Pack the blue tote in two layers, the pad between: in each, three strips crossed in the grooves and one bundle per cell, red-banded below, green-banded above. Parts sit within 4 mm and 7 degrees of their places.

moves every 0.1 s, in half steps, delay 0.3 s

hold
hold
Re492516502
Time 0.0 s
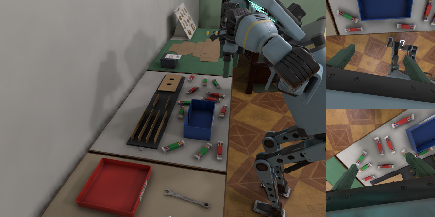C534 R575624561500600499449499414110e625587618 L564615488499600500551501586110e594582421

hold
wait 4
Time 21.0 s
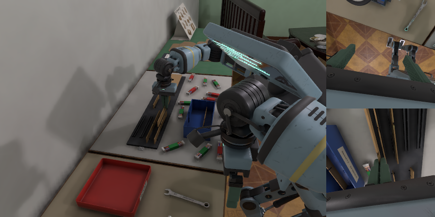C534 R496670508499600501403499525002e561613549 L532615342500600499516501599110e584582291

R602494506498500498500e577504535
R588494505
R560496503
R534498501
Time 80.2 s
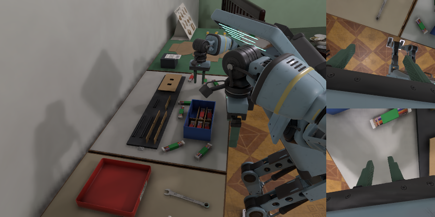C534 R542671573497599489404500529033e613630611 L543615388500600499518501598110e595582336

R498510612494504504500
R496508612494502504500
R496508612494502502500
R496508610494502502500
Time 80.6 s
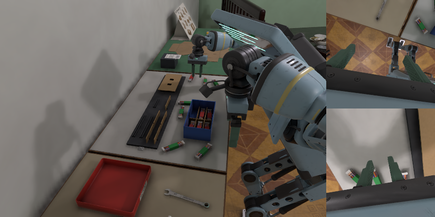C534 R542672597495598483405501531033e620630612 L543615388500600499518501598110e595582336

R498508608494502502500e468500496
R498508600494502502500e456496495
R497504576
R497504548500502500500
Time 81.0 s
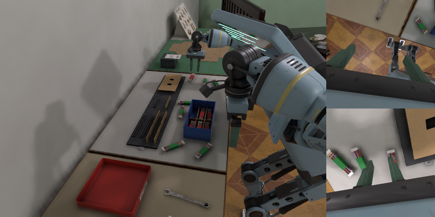C534 R541674621493597478406500533033e618631611 L543615388500600499518501598110e595582336

R496502522
R498500504500500500500
hold
hold
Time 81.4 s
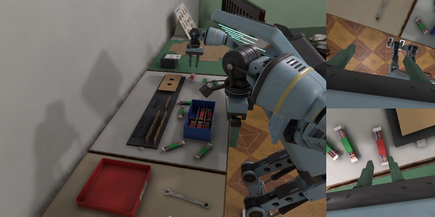C534 R541676638491596474406500534033e610630610 L543615388500600499518501598110e595582336

R500508506500500500496
R502520510500498500500
R502542510
R500558508
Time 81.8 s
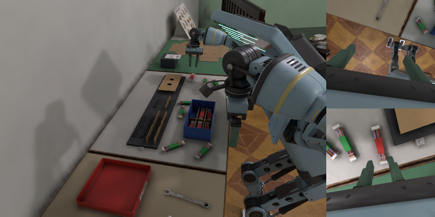C534 R541676639491596474406500534033e609630610 L543615388500600499518501598110e595582336

R500556504
R500542500
R500528500
R500520500
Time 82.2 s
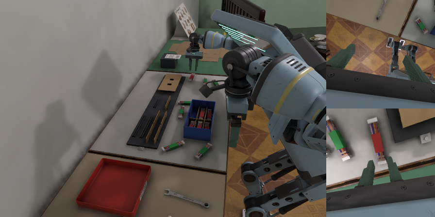C534 R541685641491596474406501534029e608633610 L543615388500600499518501598110e595582336

R500510500
hold
hold
R500500500500500500491
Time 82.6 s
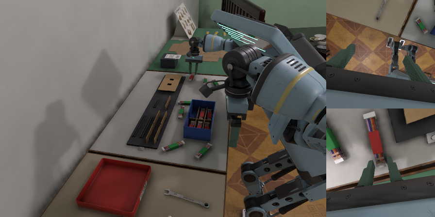C534 R541691641491596474406500534029e608635609 L543615388500600499518501598110e595582336

hold
hold
hold
hold
hold
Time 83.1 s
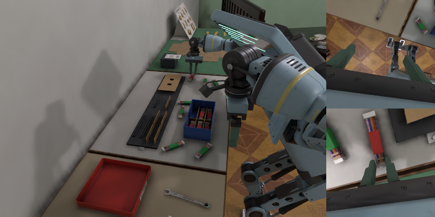C534 R541691641491596474406500534022e608635610 L543615388500600499518501598110e595582336

R500488500
R500470500
R500440500
R498420492
R497422464504500500500
R497440434
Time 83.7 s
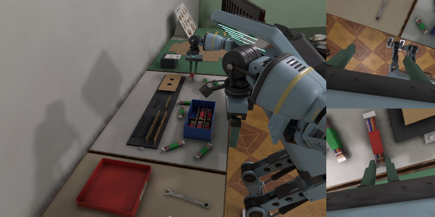C534 R541687641491596474406501534022e608634610 L543615388500600499518501598110e595582336

R495464412506500498500
R492484400506500498500
R492492394506500498500
R492492392506500498500
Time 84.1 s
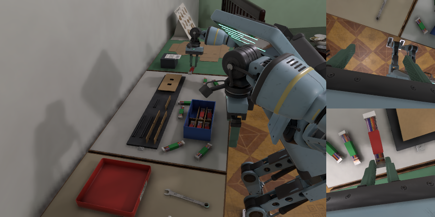C534 R541672632491597477406500534022e613630611 L543615388500600499518501598110e595582336

R494492394506500498500
R492494396504500498500e492492500
R492494396504500498500
R490492392506498498500
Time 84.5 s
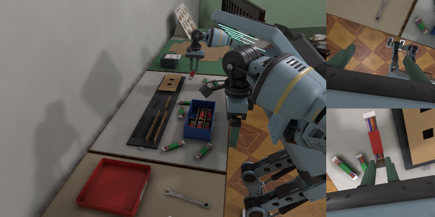C534 R539670609493598483406499534022e618630611 L543615388500600499518501598110e595582336

R492492394506500496500
R492490394506500496500
R492490396506500498500
R492492396506500498500e440492485
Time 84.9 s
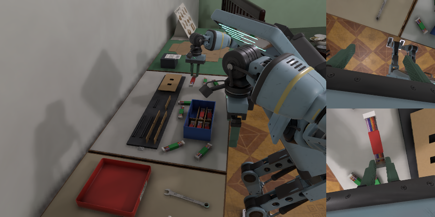C534 R538668586495599488406499533022e615629611 L543615388500600499518501598110e595582336

R492492396506500498500
R492492396506500498500
R492492398506500498500
R492490398506500498500
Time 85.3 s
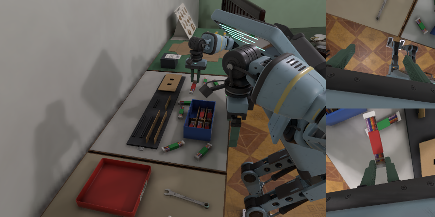C534 R536666564497600493406500534022e603629608 L543615388500600499518501598110e595582336

R492492400506500498500e419486455
R495494410504500498500
R497494434502500498500
R497496458502498498500
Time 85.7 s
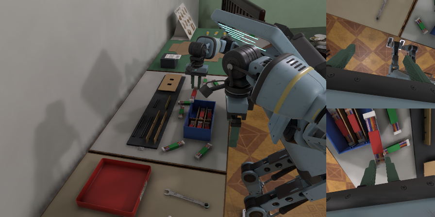C534 R535665544498600497406499534022e586628601 L543615388500600499518501598110e595582336

R498498480
R500500494500500500500
hold
hold
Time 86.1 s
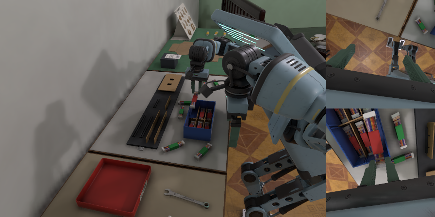C534 R534664529500600500406500533022e574625593 L543615388500600499518501598110e595582336

R500514500
R502532498
R502552498
R502564500
R500566500
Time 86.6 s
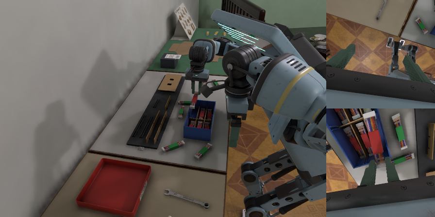C534 R534664529500600500406500533022e573626593 L543615388500600499518501598110e595582336

R500558500
R500542500
R502526500500500500503
R500512500
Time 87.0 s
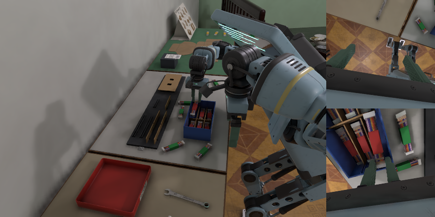C534 R534677528500600500406500533022e574632593 L543615388500600499518501598110e595582336

hold
hold
hold
hold
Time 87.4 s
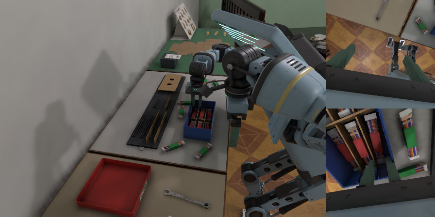C534 R534684528500600500406500533025e575636593 L543615388500600499518501598110e595582336

hold
R500484500
R500464500e500476504
R500434500
R498416506500504500500
R486432530500516500500
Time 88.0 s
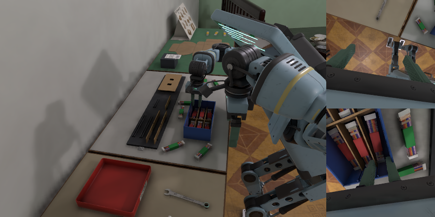C534 R534681528500600500406500533025e574635593 L543615388500600499518501598110e595582336

R477464554500530500531
R473490568500536500500
R471504572500538500500
R471512572500540500500
